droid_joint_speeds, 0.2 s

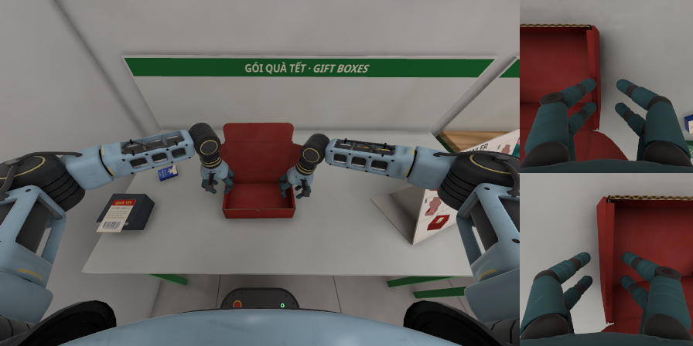R joints 80 39 -101 95 87 -66 -34, 473 -117 62, -1 17 -99, -1 99 17, 40, tips 19 -28 131, 19 28 131, -19 28 131, -19 -28 131. L joints 78 39 -91 98 79 -82 -30, 474 142 95, 0 -1 -100, -1 100 -1, 26, tips 19 21 131, 19 -21 132, -19 -22 132, -19 21 131. Torso joints 724. Base. Head 0 52. Camera 128 0 617, 61 0 -79, 0 -100 0

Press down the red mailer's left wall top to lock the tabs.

[0.01, 0.02, 0.00, 0.04, -0.02, 0.00, 0.02, 0.64, 0.000, 0.000, 0.000, 0.000, 0.000, 0.000, 0.000, 0.000, 0.000, 0.000, 0.000, 0.000, 0.06, -0.11, 0.05, 0.02, 0.04, -0.10, 0.12, 0.72, 0.000, 0.000, 0.000, 0.000, 0.000, 0.000, 0.000, 0.005, -0.004, 0.000, 0.000, 0.000, 0.002, 0.000, 0.000, 0.00, 0.00, 0.00]
